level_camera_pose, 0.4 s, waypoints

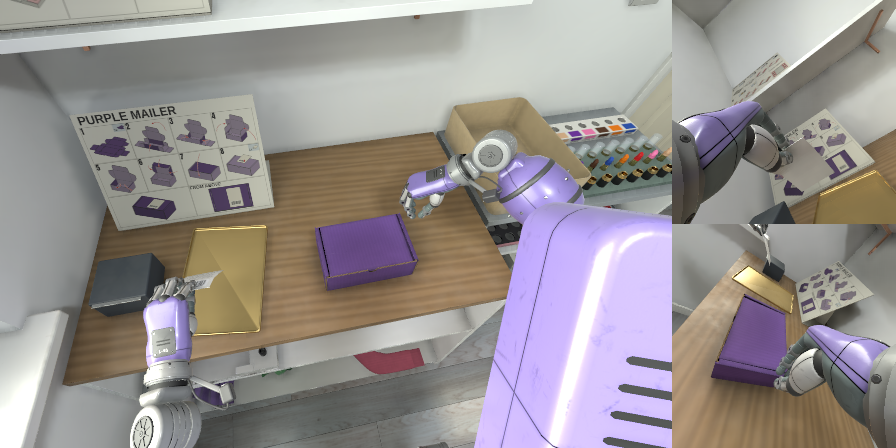R 191 624 467, 0 100 0, -99 0 14, 4, tips 15 37 125, 21 56 125, 4 56 126, -12 57 122. L -269 562 249, -17 53 83, 11 85 -52, 0, tips 15 -40 124, 21 -51 125, 4 -51 125, -12 -48 121. Base. Camera 1548, 0 82 57, 100 0 0
R548656367500600500401500514004t500500500i500500500m500500500r500500500 L433641312483553583511585448000t500500500i500500500m500500500r500500500 B500500500

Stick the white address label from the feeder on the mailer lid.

Ri501501500 L455641322483553583511585448000t501491497i499507497m500503498
